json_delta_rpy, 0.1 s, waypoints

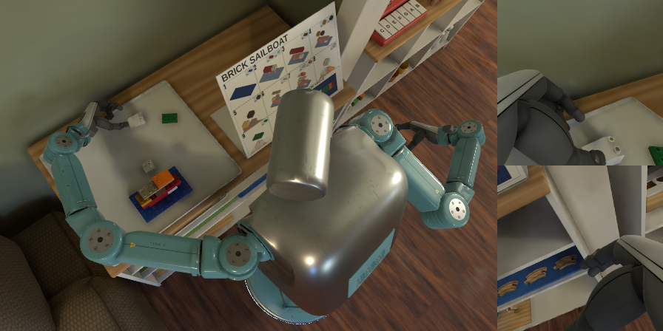R 78 -421 738, 26 79 -55, 76 -52 -40, 96, tips 15 -12 123, 21 106 124, 4 106 125. L 703 197 840, -26 -72 -64, -94 34 0, 26, tips 15 -18 124, 15 -76 125, 6 -43 74. Base. Camera 99 328 1823, 22 -29 -93, -69 -72 6

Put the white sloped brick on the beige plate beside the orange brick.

{"right": {"position": {"x": 0.2, "y": 0.3, "z": 0.7}, "rotation": {"roll": -0.1, "pitch": 0.1, "yaw": 0.0}, "thumb": {"thumb_x": 0.0, "thumb_y": 0.1, "thumb_z": 0.0}}, "left": {"position": {"x": -10.1, "y": -24.9, "z": -30.0}, "rotation": {"roll": 0.1, "pitch": 0.0, "yaw": 0.1}, "grip": 0.28, "thumb": {"thumb_x": 0.1, "thumb_y": 0.2, "thumb_z": 0.0}, "index": {"index_x": -0.8, "index_y": -0.1, "index_z": -0.2}, "middle": {"middle_x": 0.0, "middle_y": 0.0, "middle_z": 0.1}}, "base": {"forward": -0.3, "left": 0.0, "turn_left": -0.1}}
